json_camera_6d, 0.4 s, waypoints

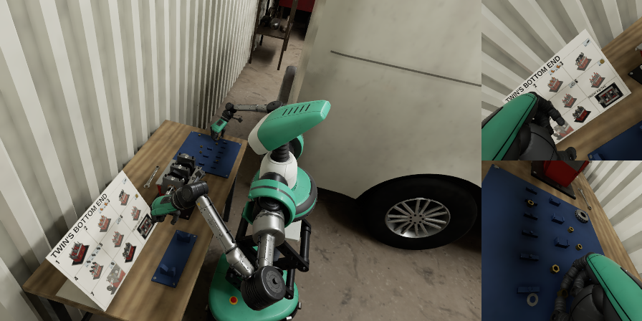R -146 -128 1869, -14 76 64, -69 39 -61, 3, tips 18 33 106, 18 59 107, 6 43 73, -10 41 65, -21 39 59. L -258 202 1009, -14 77 63, 96 26 -10, 22, tips 15 -21 124, 15 -73 125, 6 -43 74, -10 -40 66, -21 -39 60. Base. Camera 1112, 14 -76 -63
{"right": {"position": [-0.146, -0.128, 1.869], "rotation": [0.712, 0.523, -0.469, -0.689, 0.387, -0.613], "gripper": 0.003, "thumb": [0.018, 0.033, 0.106], "index": [0.018, 0.059, 0.107], "middle": [0.006, 0.043, 0.073], "ring": [-0.010, 0.041, 0.065], "little": [-0.021, 0.039, 0.059]}, "left": {"position": [-0.258, 0.202, 1.009], "rotation": [0.238, -0.589, 0.772, 0.961, 0.257, -0.100], "gripper": 0.022, "thumb": [0.015, -0.021, 0.124], "index": [0.015, -0.073, 0.125], "middle": [0.006, -0.043, 0.074], "ring": [-0.010, -0.040, 0.066], "little": [-0.021, -0.039, 0.060]}, "base": [0.000, 0.000, 0.000]}

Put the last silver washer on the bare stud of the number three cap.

{"right": {"position": [-0.147, -0.129, 1.865], "rotation": [0.706, 0.526, -0.475, -0.695, 0.382, -0.609], "gripper": 0.001, "thumb": [0.018, 0.037, 0.104], "index": [0.019, 0.054, 0.105], "middle": [0.006, 0.043, 0.068], "ring": [-0.010, 0.041, 0.061], "little": [-0.020, 0.040, 0.055]}, "left": {"position": [-0.258, 0.202, 1.009], "rotation": [0.238, -0.589, 0.772, 0.961, 0.258, -0.100], "gripper": 0.022, "thumb": [0.015, -0.021, 0.124], "index": [0.015, -0.073, 0.125], "middle": [0.006, -0.044, 0.073], "ring": [-0.010, -0.040, 0.066], "little": [-0.021, -0.039, 0.060]}, "base": [0.000, 0.000, 0.000]}
